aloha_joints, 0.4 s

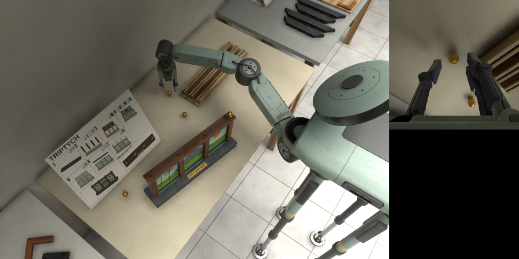R joints 29 106 -95 57 -74 95 71, 878 2 64, -1 0 -100, -68 -73 1, 46. Torso joints 608. Base. Camera 154 764 1360, 32 -42 -85, -80 -60 0
[0.498, 1.843, -1.653, 0.988, -1.299, 1.660, 1.241, 0.38, 0.608, 0.000, 0.000, 0.000]

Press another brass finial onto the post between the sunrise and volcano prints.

[0.507, 1.834, -1.657, 1.011, -1.307, 1.643, 1.253, 0.38, 0.608, 0.000, 0.000, 0.000]
